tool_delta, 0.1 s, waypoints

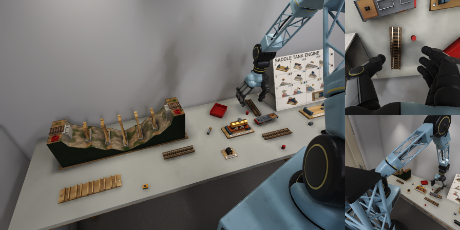R 426 663 902, 0 100 0, -99 0 -10, 91, tips 0 -58 176, 30 56 178, 0 56 178, -30 56 178. Camera 731, -2 65 76, 100 4 0

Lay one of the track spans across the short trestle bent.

R502501529500499497501t500500500i500500500m500501500r500500500
